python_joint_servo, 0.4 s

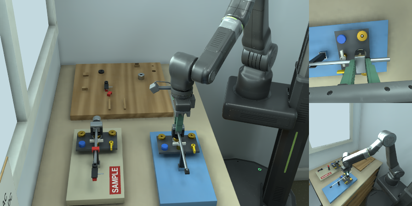R joints -70 40 77 0 62 51, 304 483 119, 0 0 -100, 34 -94 0, 21. Torso joints 462. Base. Camera 162 1512 888, 18 -81 -55, -97 -24 4
arm.servo_j([-1.223, 0.700, 1.351, -0.004, 1.091, 0.883])
arm.gripper.move(0.021)
torso.move(0.462)
base.move(0.000, 0.000, 0.000)

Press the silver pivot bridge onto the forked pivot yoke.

arm.servo_j([-1.224, 0.704, 1.355, -0.003, 1.082, 0.883])
arm.gripper.move(0.000)
